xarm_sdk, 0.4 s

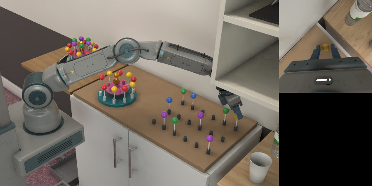R 608 -570 109, 34 -27 -90, -63 -78 0, 36. Base. Camera -565 -1136 976, 61 58 -53, 69 -72 1
arm.set_servo_cartesian([607.7, -569.9, 109.0, -180.0, -26.1, -38.7])
arm.set_gripper_position(277)
base.move(0.0, 0.0, 0.0)

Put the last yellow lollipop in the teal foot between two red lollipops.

arm.set_servo_cartesian([607.8, -570.0, 95.8, -179.9, -26.2, -38.9])
